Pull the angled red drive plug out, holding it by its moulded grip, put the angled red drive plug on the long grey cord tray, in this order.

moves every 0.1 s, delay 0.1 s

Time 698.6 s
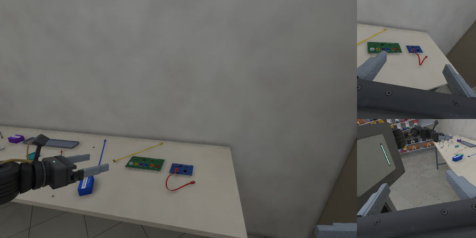C522 R560573285401510509509498600110e640601225 L437583362561530574579488440110e355567262

hold
L503502505
L507505513499498501500
L513510524498497502500
L519516534496496503500
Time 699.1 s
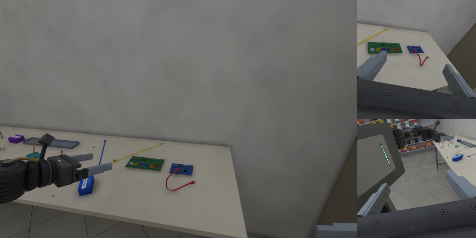C522 R560573285401510509509498600110e641601225 L439584366559531575580488442110e355566266

L523520541496494504500
L526521543496493504460
L528521542495493504460
L529523541495493504460
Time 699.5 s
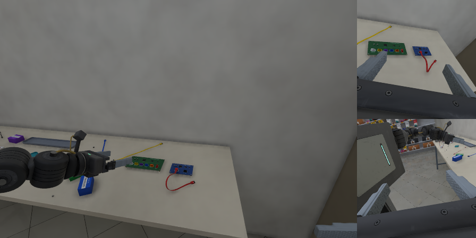C522 R560573285401510509509498600110e640601224 L449592383551538577585489449105e358563292

L531524540495493505460
L531524539495493505460
L533524537495492505465
L534525534495492505500
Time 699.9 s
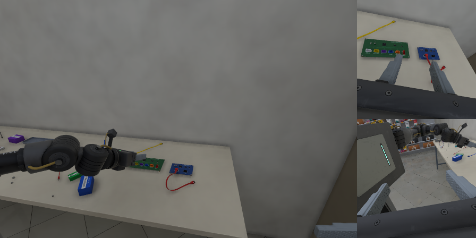C522 R560573285401510509509498600110e640601224 L462603400541547578590491458047e371562320

L536526532494492505500e551502555
L537526529494492505500e556498550
L538526526495491505500e560500545
L538529524494491505500e563503540
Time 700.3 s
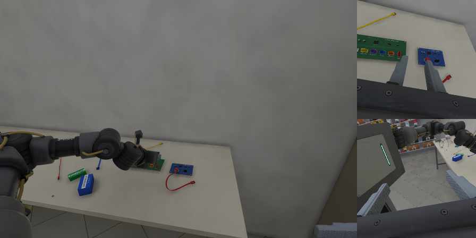C522 R560573285401510509509498600110e641601225 L475612412530555578594494468034e392563343

L538531520494492505500
L535531517495493505500
L528527513496494504500
L519522509497496502500
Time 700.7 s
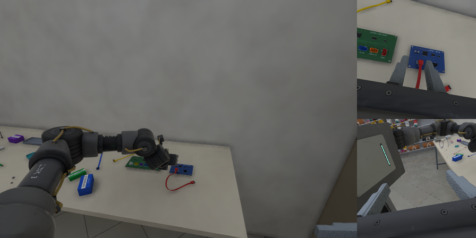C522 R560573285401510509509498600110e640601225 L492627422516564575598499480034e417565357

L509513505499498501500
L503506502
hold
hold
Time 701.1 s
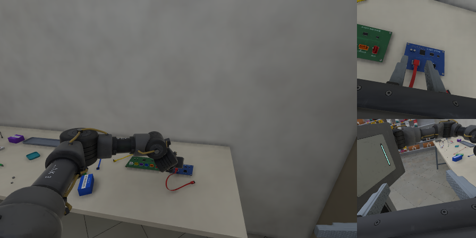C522 R560573285401510509509498600110e640601225 L496632424513565575598500482034e427568360

L500500500
L502506504
L504513509
L505519513499500500500
L505521514
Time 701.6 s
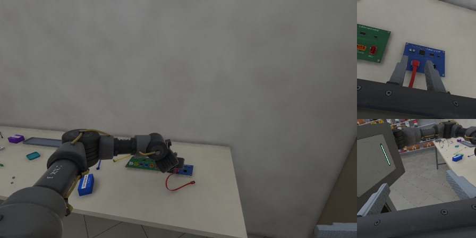C522 R560573285401510509509498600110e640601225 L497634426513565575598500482034e428569360

L504519509
L502516504
L500508502
L500503500
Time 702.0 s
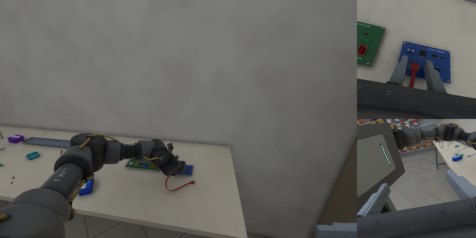C522 R560573285401510509509498600110e640601225 L499642430513566574598500482034e431574360

hold
L500500500500500500466
hold
hold
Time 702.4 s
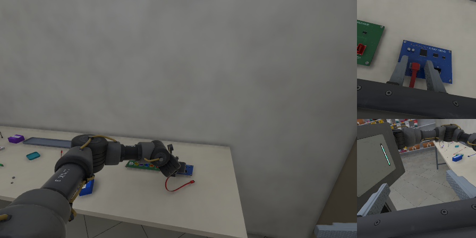C522 R560573285401510509509498600110e640601225 L499643430513566574598500482033e431574360

hold
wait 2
L500499500
L500496500
L500492500
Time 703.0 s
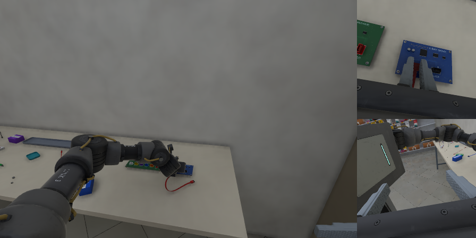C522 R560573285401510509509498600110e640601225 L499643430513566574598500482013e432574360

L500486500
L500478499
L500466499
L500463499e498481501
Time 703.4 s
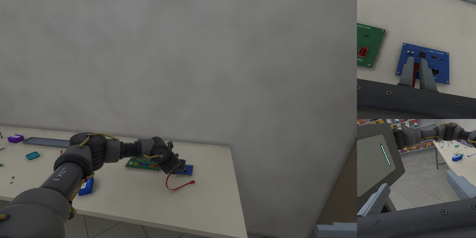C522 R560573285401510509509498600110e640601224 L499638430513566574598500482013e431572360

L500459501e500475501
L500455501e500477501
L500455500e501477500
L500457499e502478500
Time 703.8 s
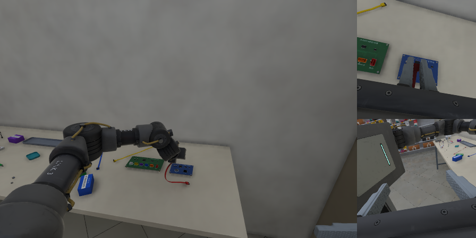C522 R560573285401510509509498600110e640601224 L499621430514565574598500482013e430563361

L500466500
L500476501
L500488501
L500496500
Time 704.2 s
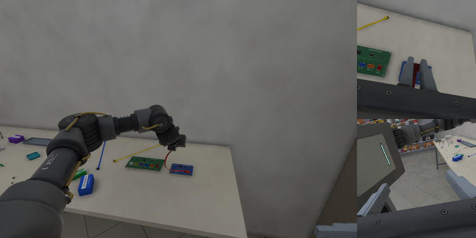C522 R560573285401510509509498600110e640601225 L499607430514566574598500482013e430556361

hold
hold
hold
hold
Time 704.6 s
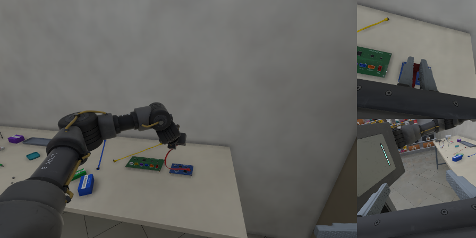C522 R560573285401510509509498600110e640601225 L499606430513566574598500482013e431555361

hold
hold
hold
hold
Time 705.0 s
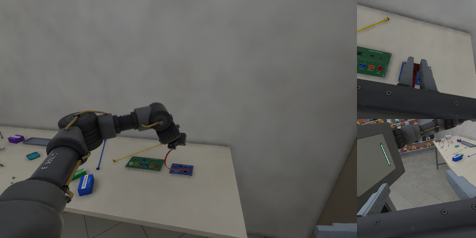C522 R560573285401510509509498600110e640601225 L499606430513566574598500482013e430555361

hold
hold
hold
hold
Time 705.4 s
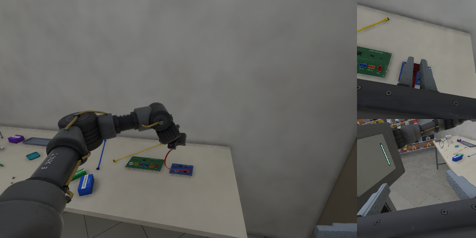C522 R560573285401510509509498600110e640601225 L499606430513566574598500482013e430555361

B500500503
B500500509
B500500517
B500500525
L498500500 B500500533
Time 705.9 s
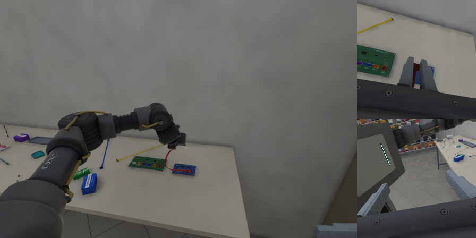C522 R560573285401510509509498600110e640601225 L499606430513566574598500482013e430555361

B500500540
L498500500 B500500547
R499500500 B500500554
B500500559
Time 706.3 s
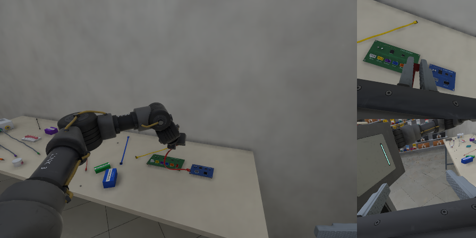C522 R560573285401510509509498600110e640601225 L498606430513566574598500482013e430555361

L499500500 B500500564
R499499500 B500500569
L499499500500499500500 B500500574
B500500576
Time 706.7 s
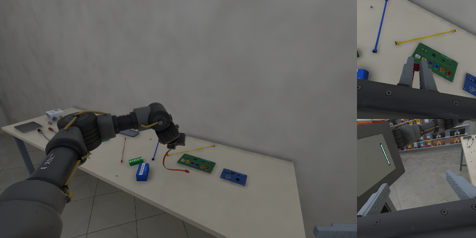C522 R560573285401510509509498600110e640601225 L498606430513566574598500482013e430555361

B500500579
B500500579
B500500582
L499500499 B500500582
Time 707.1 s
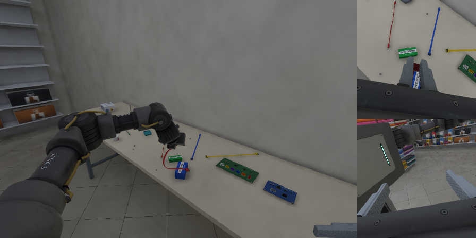C522 R560573285401510509509498600110e640601225 L498606430513566574599500483013e430555361

B500500582
B500500579
B500500578
B500500574
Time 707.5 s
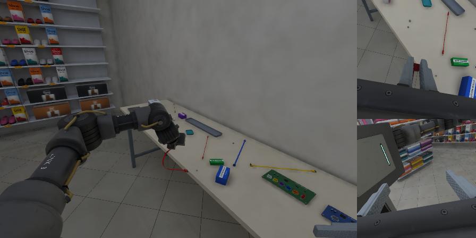C522 R560573285401510509509498600110e640601229 L498606430513566574599500483013e426555358

B500500570
L501499499 B500500566
B500500560
B500500555
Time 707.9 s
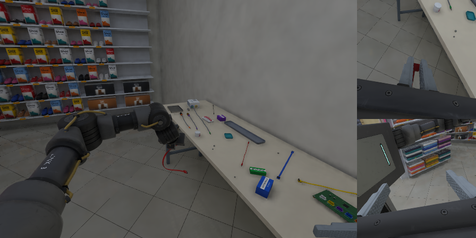C522 R560573285401510509509498600110e640601228 L498606430513566574599500483013e427555359

L501499500 B500500549
B500500542
L501500500 B500500534
R501500499 B500500527
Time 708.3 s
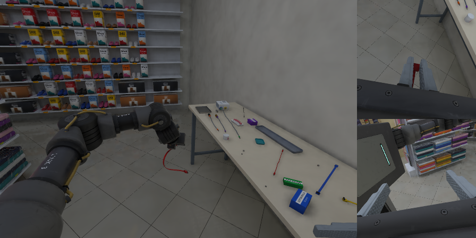C522 R560573285401510509509498600110e640601227 L498606430513566574599500483013e428555360

B500500519
L501499499 B500500511
R501500499 L502499499 B501500504
B507500500
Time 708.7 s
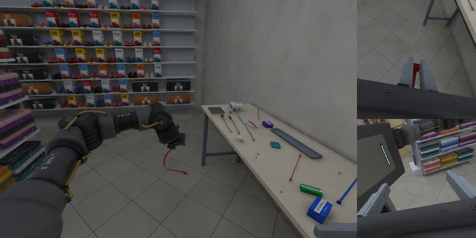C522 R560573285401510509509498600110e641601225 L499606430513566574599500483013e431555361

B516500499
B526500500
B535500500
B544500500
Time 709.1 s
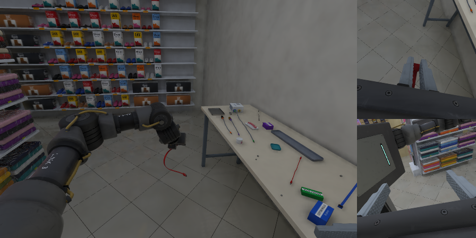C522 R560573285401510509509498600110e641601225 L499605430513565575599500483013e431555362

L501501501500501500500 B551500500
B557500500
B562500501
B566500501
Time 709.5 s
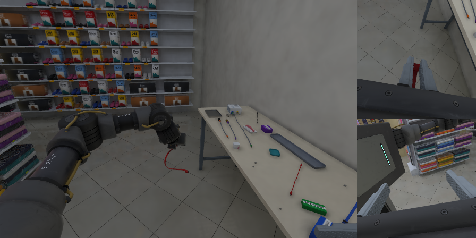C522 R560573285401510509509498600110e641601225 L499606430513565575598500482013e431555361

B566500501
B566500500
B566500501
B562500501
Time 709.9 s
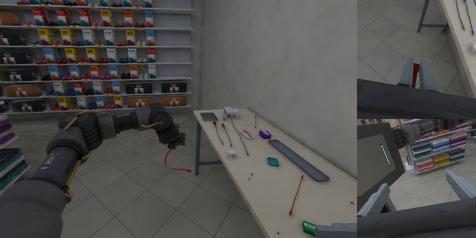C522 R560573285401510509509498600110e640601224 L499606430513565574598500482013e430555361

B556500500
B551500500
B543500501
B536500500
